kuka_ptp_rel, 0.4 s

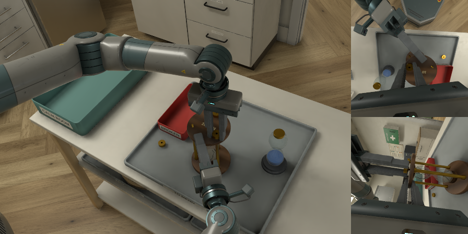R joints 16 1 -28 85 -91 41 13, 611 166 184, 36 93 0, 0 0 -100, 10. L joints 68 27 -72 88 -110 97 92, 655 139 206, 0 0 -100, -58 82 0, 23. Torso joints 859. Base. Camera 309 -376 1015, 27 60 -76, 84 -52 -11

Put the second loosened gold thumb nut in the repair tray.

R: GRIP(0.0)
L: PTP_REL {A1 -3.15, A2 -1.12, A3 5.47, A4 0.16, A5 -3.55, A6 3.55, A7 44.92}
L: GRIP(16.3)
